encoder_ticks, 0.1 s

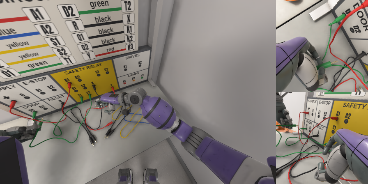R joints 45 10 -52 100 59 -51 -8, 363 189 916, -21 51 -84, 46 80 37, 11, tips 17 28 107, 17 66 108, 6 43 74, -10 40 66. L joints -25 39 52 112 78 -79 94, 274 454 917, 52 -71 -48, 3 -55 84, 0, tips 18 -36 106, 19 -57 108, 6 -45 62, -10 -43 56. Torso joints 479. Base. Head 0 52. Camera 137 0 1362, 62 0 -79, 0 -100 0
2563,2162,1462,3181,2719,1473,1960,11,17,28,107,17,66,108,6,43,74,-10,40,66,1762,2497,2635,3317,2937,1149,3121,0,18,-36,106,19,-57,108,6,-45,62,-10,-43,56,479,0,0,2048,2048,2640

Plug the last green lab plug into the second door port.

2563,2162,1462,3180,2720,1473,1959,11,17,28,107,17,66,108,6,43,74,-10,40,66,1820,2474,2606,3250,2939,1187,3220,0,21,-56,93,23,-37,94,7,-44,63,-10,-42,56,479,0,0,2048,2048,2639
